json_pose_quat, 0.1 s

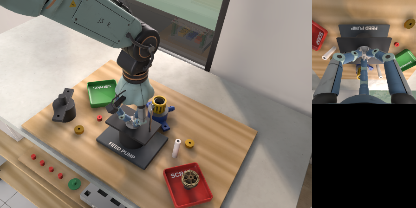R 444 -170 111, 1 -1 -100, 61 79 0, 13, tips 0 -14 146, 13 7 146, -12 7 146. Camera -19 -392 689, 67 24 -71, 41 -91 9
{"arm": {"position": [0.444, -0.170, 0.111], "rotation": [0.006, 0.322, 0.947, -0.002], "gripper": 0.013, "thumb": [0.000, -0.014, 0.146], "index": [0.013, 0.007, 0.146], "middle": [-0.012, 0.007, 0.146]}}

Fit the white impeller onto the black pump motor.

{"arm": {"gripper": 0.000, "thumb": [0.000, -0.013, 0.146], "index": [0.012, 0.007, 0.146], "middle": [-0.011, 0.007, 0.146]}}
